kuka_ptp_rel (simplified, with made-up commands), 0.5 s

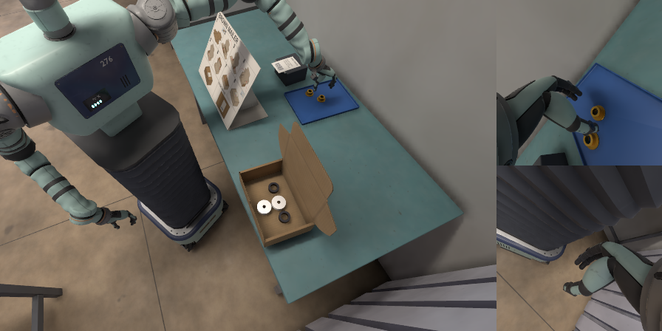R joints -39 12 -6 103 52 -57 -75, 101 -264 612, 4 -29 -96, 36 90 -26, 39, tips 13 13 105, 18 65 106, 4 65 106. L joints 64 88 -103 72 72 -34 92, 443 663 868, -1 0 -100, -59 -81 1, 59, tips 13 -3 105, 18 -75 105, 3 -75 105. Torso joints 288. Base. Camera 706 -144 1589, -33 37 -87, 78 63 -3

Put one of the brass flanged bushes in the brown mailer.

R: GRIP(39.6)
L: PTP_REL {A1 -1.19, A2 -2.12, A3 -0.04, A4 -4.54, A5 3.09, A6 0.50, A7 -1.20}
L: GRIP(59.1)
